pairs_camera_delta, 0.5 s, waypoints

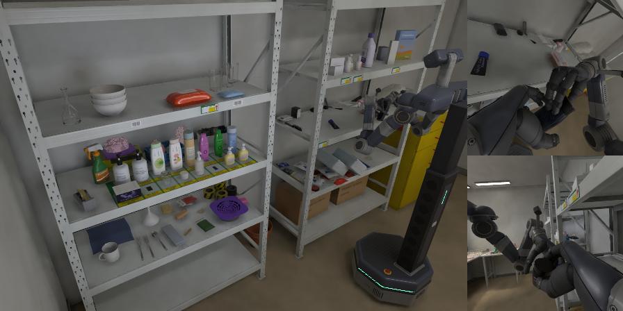R 1037 -311 2191, -24 84 -49, -85 -42 -31, 23, tips 15 28 124, 23 65 125, 6 66 125, -10 43 56, -22 41 51. L 1020 -285 2187, 86 42 30, 27 12 -95, 68, tips 16 -5 124, 24 -88 126, 6 -88 126, -10 -41 62, -22 -40 57. Base. Camera 942, 0 -88 -47

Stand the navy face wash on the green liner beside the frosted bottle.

R: position x=+3 y=+0 z=+2 rotation rx=-0.1 ry=+1.5 rz=-0.1 grip=-15 thumb thumb_x=+2 thumb_y=+22 thumb_z=-8 index index_x=-1 index_y=-11 index_z=-3 middle middle_x=-1 middle_y=-12 middle_z=-5 ring ring_x=+0 ring_y=-1 ring_z=+0 little little_x=+0 little_y=+0 little_z=+0 | L: position x=-73 y=-14 z=-23 rotation rx=+1.1 ry=-7.4 rz=-0.5 grip=+1 thumb thumb_x=+0 thumb_y=+0 thumb_z=+0 index index_x=+0 index_y=+0 index_z=+0 middle middle_x=+0 middle_y=+0 middle_z=+0 ring ring_x=+0 ring_y=+0 ring_z=+3 little little_x=+1 little_y=+1 little_z=+2 | base forward=+0 left=+0 turn_left=+0.0
